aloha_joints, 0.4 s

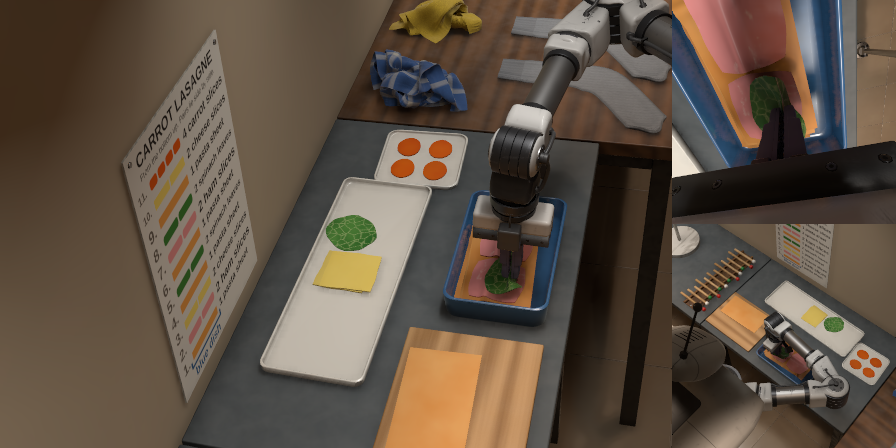R joints 53 89 -98 133 -97 86 -10, 585 79 851, 2 -2 -100, -100 0 -2, 3. Torso joints 638. Base. Camera 404 1284 1980, 27 -72 -64, -96 -28 -9
[0.918, 1.560, -1.703, 2.317, -1.690, 1.494, -0.168, 0.03, 0.638, 0.000, 0.000, 0.000]

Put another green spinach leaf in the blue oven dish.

[0.906, 1.538, -1.753, 2.277, -1.735, 1.468, -0.189, 0.32, 0.638, 0.000, 0.000, 0.000]
